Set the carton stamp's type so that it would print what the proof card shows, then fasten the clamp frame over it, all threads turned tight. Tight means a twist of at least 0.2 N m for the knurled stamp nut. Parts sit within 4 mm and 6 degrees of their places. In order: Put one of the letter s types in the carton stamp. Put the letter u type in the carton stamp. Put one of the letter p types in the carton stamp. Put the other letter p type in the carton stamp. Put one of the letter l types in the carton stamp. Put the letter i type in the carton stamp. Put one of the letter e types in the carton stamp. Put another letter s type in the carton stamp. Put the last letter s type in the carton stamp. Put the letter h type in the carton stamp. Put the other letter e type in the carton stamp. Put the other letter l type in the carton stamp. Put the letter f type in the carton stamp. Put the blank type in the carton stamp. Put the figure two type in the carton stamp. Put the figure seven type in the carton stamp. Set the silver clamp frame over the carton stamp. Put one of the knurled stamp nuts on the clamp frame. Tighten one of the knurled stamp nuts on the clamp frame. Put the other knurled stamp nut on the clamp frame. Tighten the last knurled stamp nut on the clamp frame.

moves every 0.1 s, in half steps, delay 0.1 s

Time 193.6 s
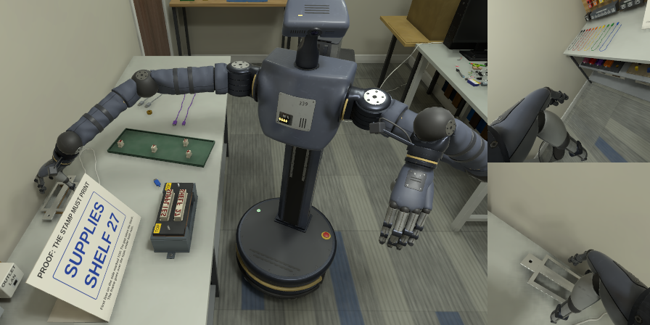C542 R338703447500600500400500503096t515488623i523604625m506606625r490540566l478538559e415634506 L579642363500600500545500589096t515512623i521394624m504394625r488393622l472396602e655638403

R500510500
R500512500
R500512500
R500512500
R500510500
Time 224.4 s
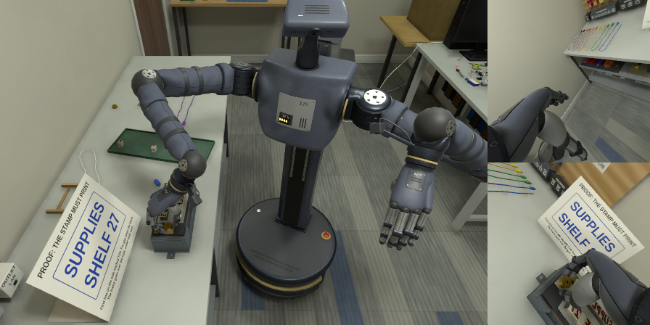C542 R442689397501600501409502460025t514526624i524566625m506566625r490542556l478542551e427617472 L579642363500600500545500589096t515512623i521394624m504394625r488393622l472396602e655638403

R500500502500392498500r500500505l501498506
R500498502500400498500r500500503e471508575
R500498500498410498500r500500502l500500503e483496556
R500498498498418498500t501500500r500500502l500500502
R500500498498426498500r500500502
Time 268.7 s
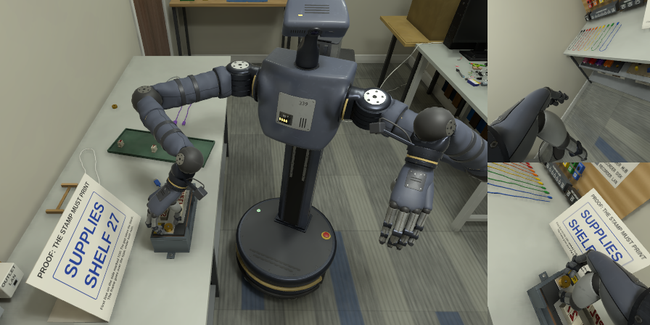C542 R443690397501600500413501450032t514523624i524570625m507570625r490540563l479539556e422635479 L579642363500600500545500589096t515512623i521394624m504394625r488393622l472396602e655638403

R502464500r500500502
R490452523500504500500r500500502l500500502
R472456561500506500500
R452470593500510498500r500500501
R442488612500510498500e472494609
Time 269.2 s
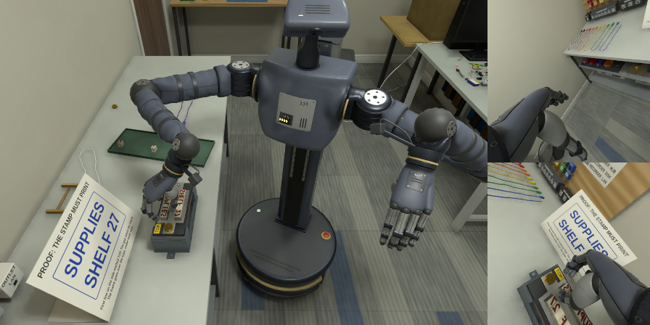C542 R439681405501600500411501455032t514523624i524570625m507570625r490541566l478539559e420632484 L579642363500600500545500589096t515512623i521394624m504394625r488393622l472396602e655638403

R441498616500510500500e476498625
R443500616502512500500e486502626
R443500616502512500500
R441500616502512500500
R441500616500512500500
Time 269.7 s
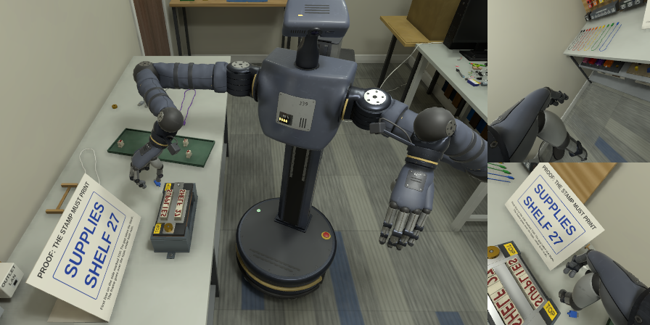C542 R423680436502600500407502464032t514523624i524570625m507570625r490541566l478539560e414632517 L579642363500600500545500589096t515512623i521394624m504394625r488393622l472396602e655638403

R441500616500514500500
R443500616502514500500
R443500616502514500500
R443500616500512500500
R441500616500514500500e570512604
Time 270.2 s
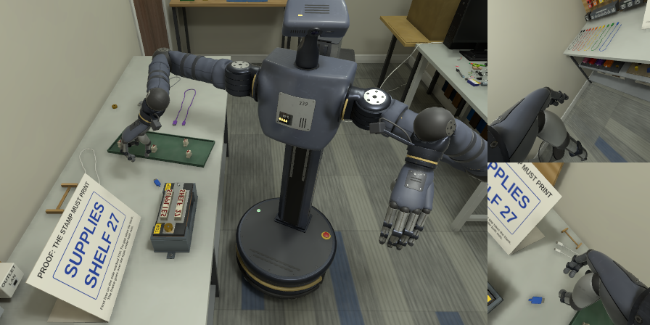C542 R407680467502600500403502476032t514523624i524570625m507570625r490541566l478539560e424634552 L579642363500600500545500589096t515512623i521394624m504394625r488393622l472396602e655638403

R441500618500514500500e573516590
R441500616500514500500e574516581
R441500616502514502500e571512568
R441500616502514502500
R443500616500514500500
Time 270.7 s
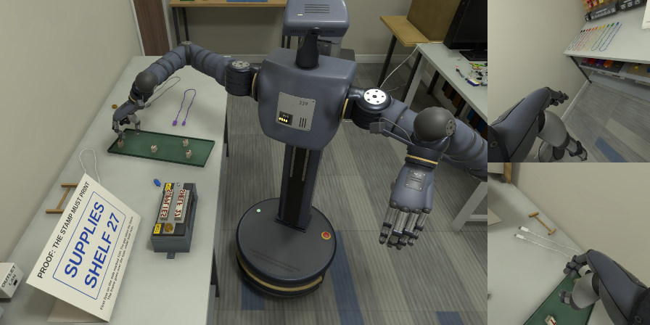C542 R391680499502600500401502488032t514523624i524570625m507570625r490541566l478539560e443638576 L579642363500600500545500589096t515512623i521394624m504394625r488393622l472396602e655638403

R443500616500514500500
R441498616500514502500e547508530
R441500616500514502500e538510523
R441500616500514500500e528506515
R443500616500514500500e517502508
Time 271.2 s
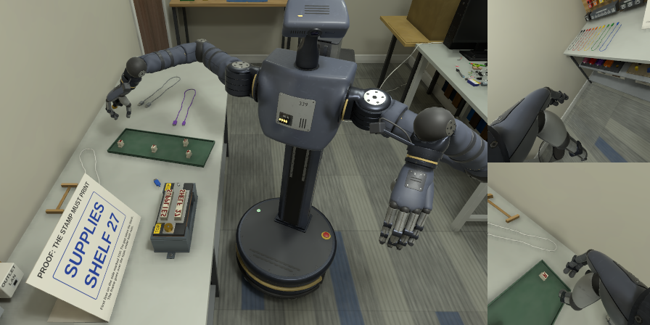C542 R376680530502600499400502501032t514523624i524570625m507570625r490541566l478539560e457639585 L579642363500600500545500589096t515512623i521394624m504394625r488393622l472396602e655638403

R443500618500514500500e511500505
R443500618502514502500e504502502
R441500616502514502500e494500497
R440500614500514502500e483500492
R440504614500512502500e475502486
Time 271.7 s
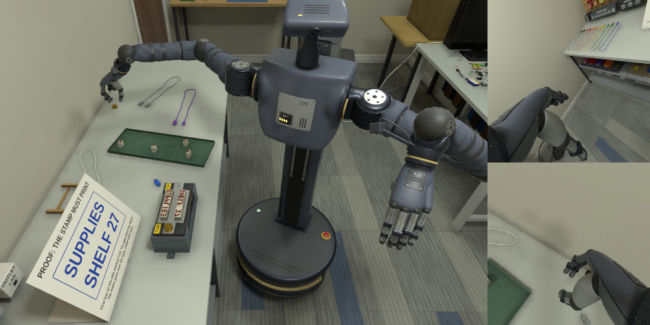C542 R360680561503600499401503514032t514523624i524570625m507570625r490541566l478539560e459639586 L579642363500600500545500589096t515512623i521394624m504394625r488393622l472396602e655638403

R442510614500512502500e466502481
R444526610502512502500e457506474
R446544606502512502500e448514465
R454566585502510502500
R465584560502510502500
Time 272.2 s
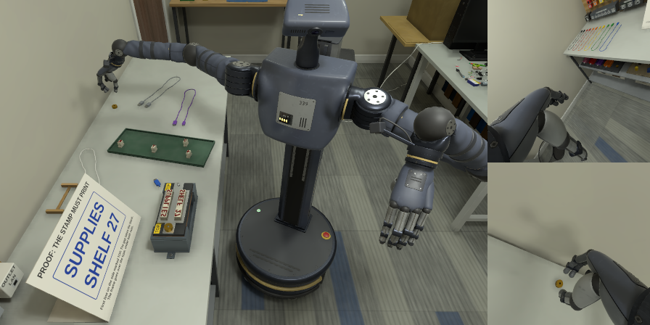C542 R345687591502600499403503524031t514523624i524570625m507570625r490541566l478539560e449641580 L579642363500600500545500589096t515512623i521394624m504394625r488393622l472396602e655638403

R479580534
R491564513502504502500
R496538502
R500516498
R500502498500500500500
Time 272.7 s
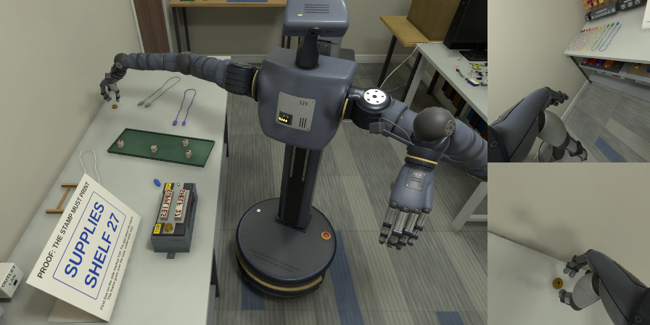C542 R342703597502600500404502528031t514523624i524570625m507570625r490541566l478539560e441647573 L579642363500600500545500589096t515512623i521394624m504394625r488393622l472396602e655638403

hold
hold
R500502498
R498518496
R498534496
R496538496
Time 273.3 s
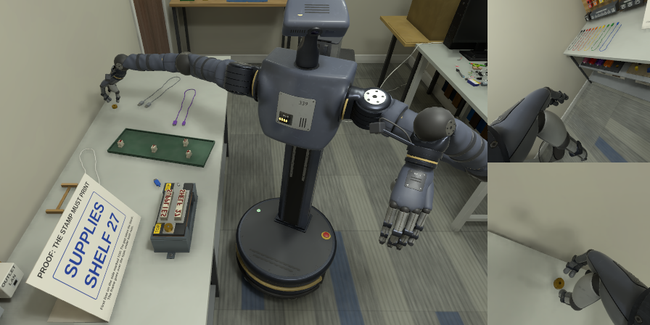C542 R341705597502600499404502528031t514523624i524570625m507570625r490541566l478539560e441648573 L579642363500600500545500589096t515512623i521394624m504394625r488393622l472396602e655638403

R498532498
R500518500
hold
hold
hold
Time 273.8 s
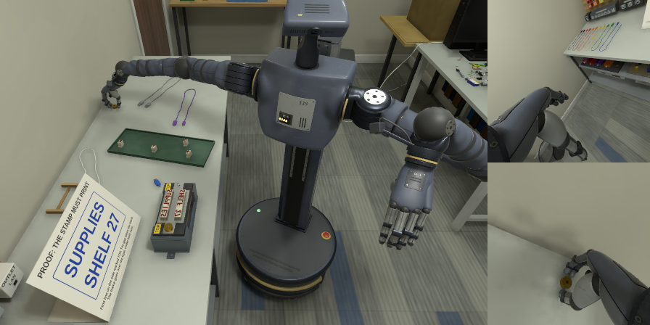C542 R341712596502600499404502528031t514523624i524570625m507570625r490541566l478539560e440651570 L579642363500600500545500589096t515512623i521394624m504394625r488393622l472396602e655638403

Rt501503500i500496500m500496500
Rt501509500i500495500
Ri500495500m500495500
Rt500503500i500495500m500495500
Rt500497500i500495500m500498500
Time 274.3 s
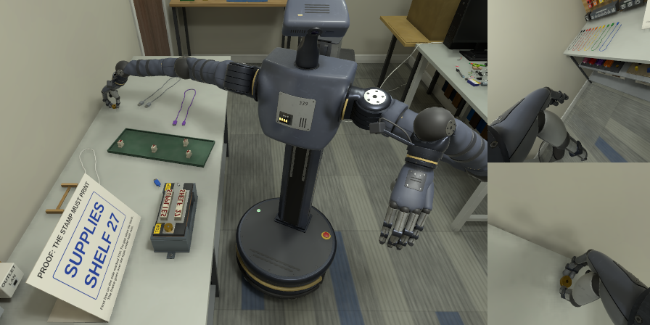C542 R341711597502600499404502528020t515530624i524565625m507566625r490541566l478539560e440651571 L579642363500600500545500589096t515512623i521394624m504394625r488393622l472396602e655638403

Rt501513496i499494498m499494497r500500499l501500499
Rt503529488i498489495m499488494r500500497l501500497
Rt504537483i497486494m499484492
Rt503527489i498488496m500487494r500500497l501500497
Rt502522492i499489497m500488495r500500497
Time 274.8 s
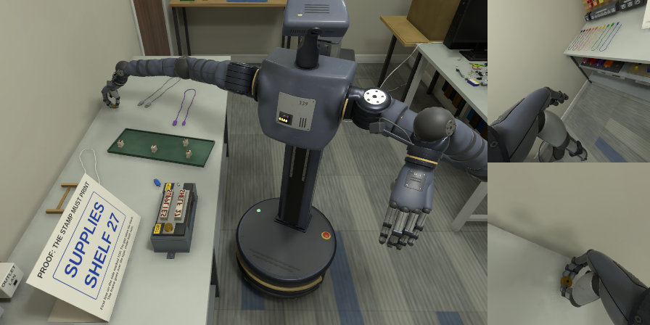C542 R341712597502600499404502528015t516533623i523562625m506564624r490541563l479539557e440651571 L579642363500600500545500589096t515512623i521394624m504394625r488393622l472396602e655638403

Rt501521492l500500498
Rt501520493i498491497m499489496r500500497l500500498
Rt501518493i498493497m499490496l500500498
R500496498t500516495i499494498m499491497r500501497l500501498
R500476498500496500500t500515495i499494498m500492497l500501498
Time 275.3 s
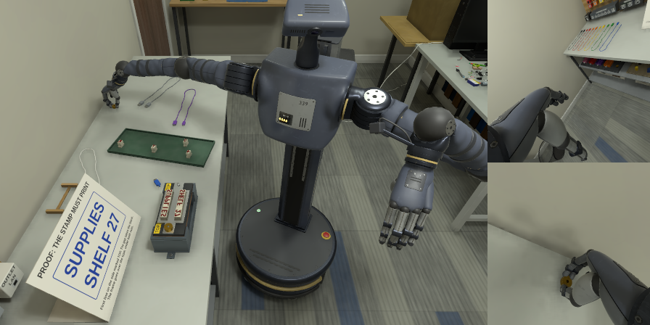C542 R341712596502600499404502528015t516533623i523562625m506564625r490540559l479540553e440651571 L579642363500600500545500589096t515512623i521394624m504394625r488393622l472396602e655638403

R502450498500488500500t500516495i499493498m500491497r500501498
R509422489500470500500m500491496l500501499
R516404476500452500500
R528406459500442500500t501518494i499492498m500490496r499501499l500501499
R539420442500438500500t501520492i498491497m500489495
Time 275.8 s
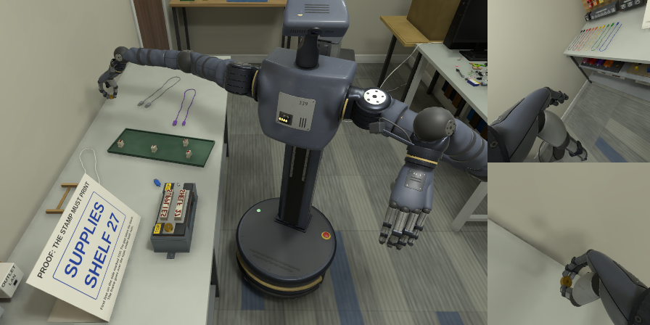C542 R343694593502600500400502502016t515533624i524562625m506564625r490542557l478541551e443646575 L579642363500600500545500589096t515512623i521394624m504394625r488393622l472396602e655638403

R548440429500436500500t502523491i498490497m499487495r499501499
R553456421498436498500r500501499
R555472419498438498500i498489496
R552482417498438498500
R553490419498436498500
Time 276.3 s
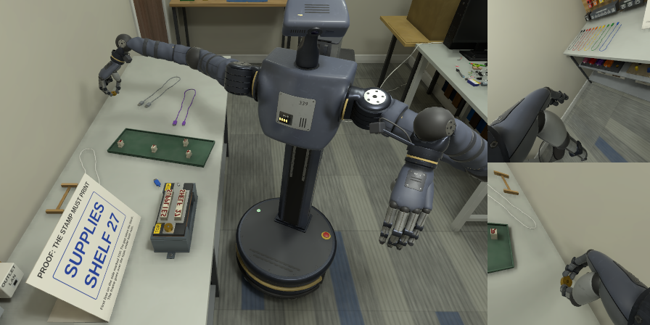C542 R356681574501600502415502448015t515533623i523562625m505564625r490543556l478542551e451646581 L579642363500600500545500589096t515512623i521394624m504394625r488393622l472396602e655638403

R553496419498436498500t501521492i499490497m500488495
R553500421498438498500
R551502421498438498500
R551502421500436498500t501520493i499491497m500489495
R551502421500436498500
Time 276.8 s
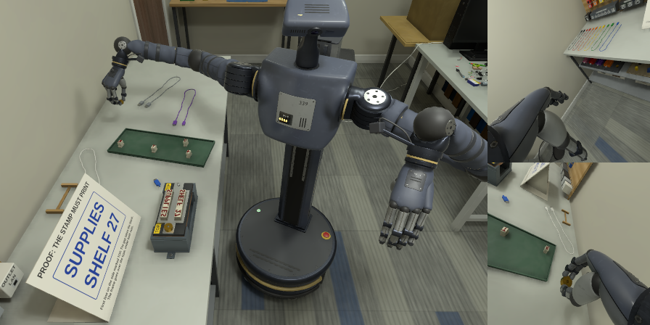C542 R370680553501600502457502410015t515533623i524562625m506564625r490543556l478542551e453649582 L579642363500600500545500589096t515512623i521394624m504394625r488393622l472396602e655638403

R549502423498438498500t501519493i498492497
R549502423498438498500i498492497
R549502423498436498500t501518493
R549500425500436498500t501519493
R549500425500438498500t501520492
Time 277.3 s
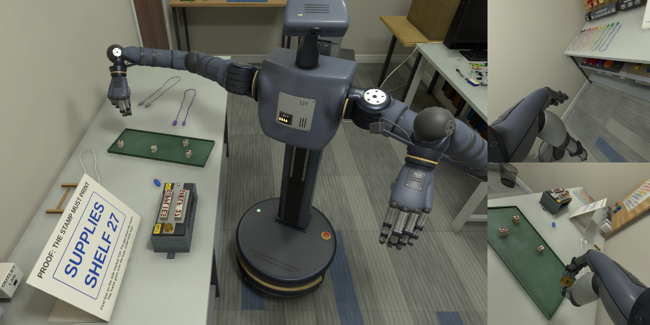C542 R383680533500600502514502401015t515533623i523562625m506564625r490543556l478542551e449649579 L579642363500600500545500589096t515512623i521394624m504394625r488393622l472396602e655638403

R549500425500438498500t501522492i499491497m500488495e472500477
R549500425500438500500
R547500427498438500500
R547500427500438498500
R549500427500438498500
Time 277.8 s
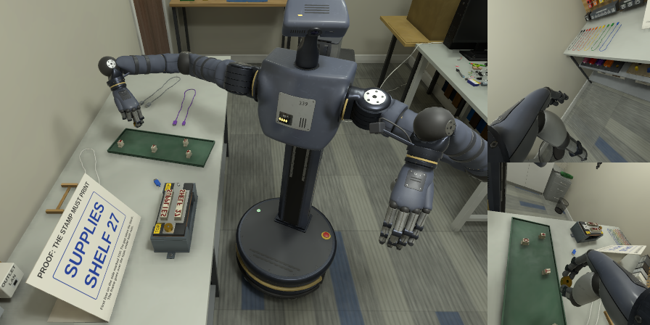C542 R396680513498600502566502425015t515533623i524562625m506564625r490543556l478542551e441647573 L579642363500600500545500589096t515512623i521394624m504394625r488393622l472396602e655638403

R549500425500438498500t500518494i499493498m499490496
R549500425500438500500t501519493i499492497m499489495
R549500425500438500500t501520492
R551500425500438500500i498492497
R551498423498440498500t501521492i498491497m500488495
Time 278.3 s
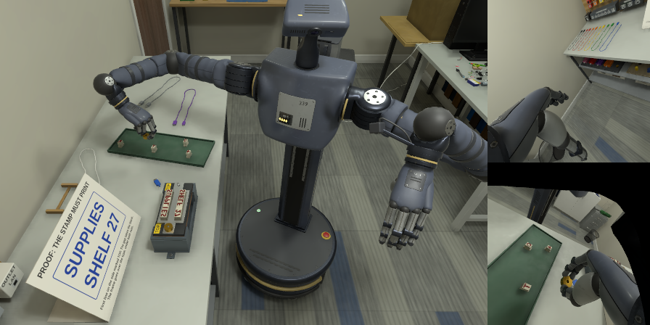C542 R409680493498600501597503474015t515533623i524561625m506564625r490543556l478542551e430640561 L579642363500600500545500589096t515512623i521394624m504394625r488393622l472396602e655638403

R551498421498440498500t501523491i498490497m500487494
R553500421500438500500t502524491m500486494
R555500419500438500500
R554500417500438500500t502523491e470462394
R556498414500438500500t501522491m500487494
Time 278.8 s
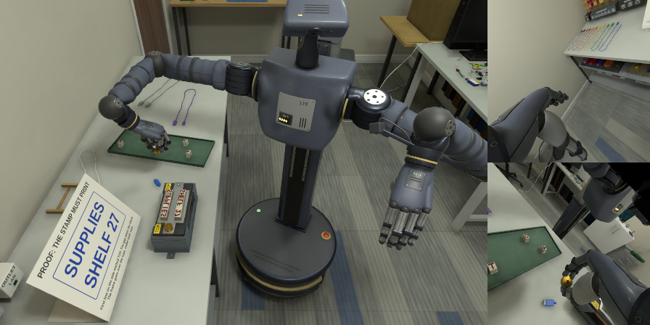C542 R424680472498600500595502531015t515533623i524562625m506564625r490543556l478542551e418632539 L579642363500600500545500589096t515512623i521394624m504394625r488393622l472396602e655638403

R558496412498438500500t501521492i499491497
R562500410498440498500
R560502410500442500500t501520493i498492497m499488495
R554508417500448500500t501516495i498494498m499490496
R541518440498462500500t501512497i499496499m499492497
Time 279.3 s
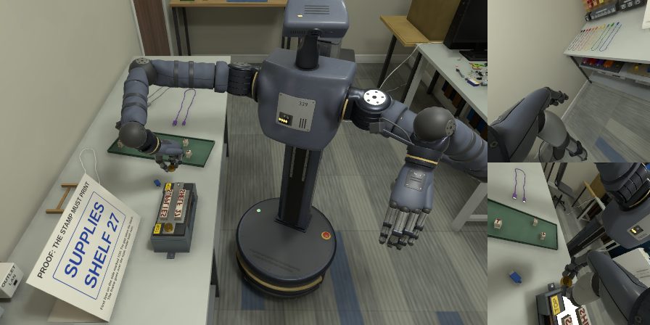C542 R439680448498600499564502577015t514533623i524561625m506564625r490543556l478542551e415623506 L579642363500600500545500589096t515512623i521394624m504394625r488393622l472396602e654638403

R523526468498478500500t501514496m500491497
R507520487t501516494i499494498m500490496
Rt501513496i499495499m500492497e501496494
Rt501512496
R502498502t501513496i499495498m499491496
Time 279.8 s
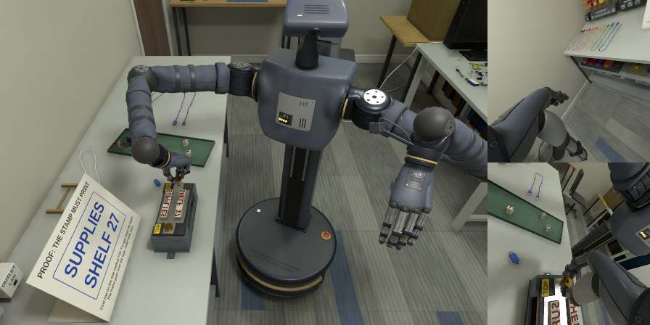C542 R443684441499600498553502585016t515533624i524562625m507565625r490543556l478542551e418624493 L579641363500600500545500589096t515512623i521394624m504394625r488393622l472396602e655638403

hold
hold
hold
R498506498t501516494i499494498m500491496
R500510498m500490496
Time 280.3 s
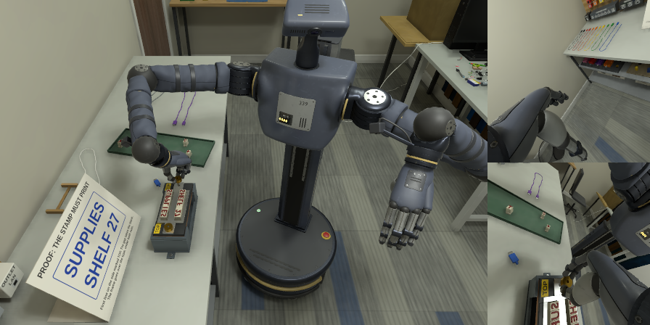C542 R444684441499600498553502585016t515532624i523562625m506564625r490543556l478542551e418623493 L579642363500600500545500589096t515512623i521394624m504394625r488393622l472396602e655638403

R500512498
R500510500t501517494i499493498
R500510500t501518494m500489496
R500510500
R500510500
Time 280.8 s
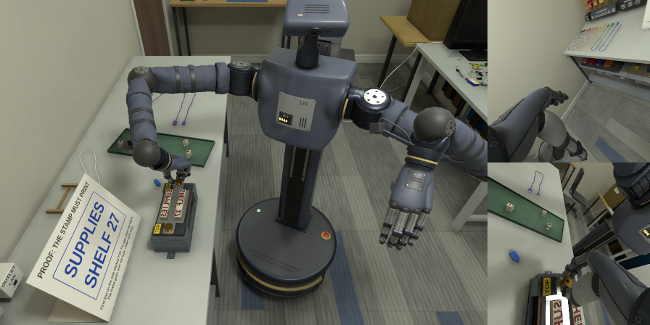C542 R444687441499600498553502585015t515533623i524562625m506564625r490543556l478542551e418624493 L579642363500600500545500589096t515512623i521394624m504394625r488393622l472396602e655638403

R500512500t502521492i498491497m499487494
Rt502523491i498490497m499486494
Rt503526489i498489496m499485493
R498510500t503527489i498488496m500484493
hold
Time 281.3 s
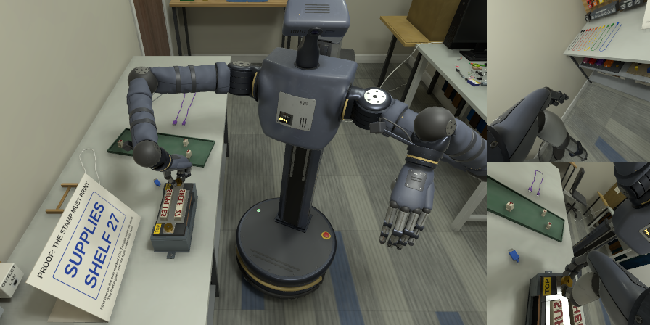C542 R444688441498600498553503585014t515533623i523561624m506564624r490543556l478542551e418625492 L579642363500600500545500589096t515512623i521394624m504394625r488393622l472396602e655638403

R498506500
R498492500t502526489m499485493
R498478500t502525490i499489497
R500480502t502521492i499492497m499487495
R502490502t501515495i499495498m500490496
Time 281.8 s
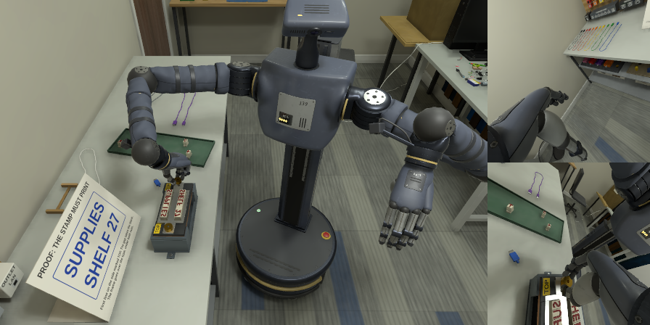C542 R443685441499600498553502585015t515533623i524561625m506564625r490543556l478542551e418624493 L579642363500600500545500589096t515512623i521394624m504394625r488393622l472396602e655638403

Rt501514495m500491496
Rt501513496i499495499
hold
Rt501516495i499494498m500490496
hold
